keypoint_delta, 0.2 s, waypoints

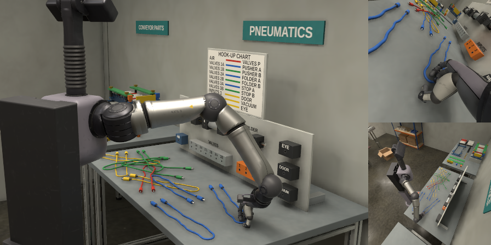R 194 641 1279, -20 98 -4, -18 0 98, 15, tips 14 20 90, 14 59 91, 5 36 62, -8 34 56. Base. Camera 1488, 0 23 97, 100 -1 0

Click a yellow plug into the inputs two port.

R501501500497500504499500495t501504500i501496500m500501500r500500499 B500500500
